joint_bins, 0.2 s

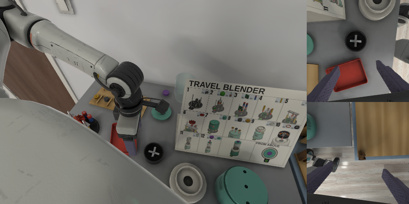R joints 43 92 -42 123 -89 90 22, 328 -411 964, 0 0 -100, 17 -98 0, 128. L joints 105 62 -122 139 -100 73 18, 290 237 896, 0 1 -100, -86 -52 0, 95. Torso joints 393. Base. Head 36 49. Camera 133 46 1359, 53 39 -75, 59 -81 0

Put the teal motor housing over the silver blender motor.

128 128 128 128 128 128 128 255 117 82 143 114 135 125 159 199 128 128 128 128 128 128
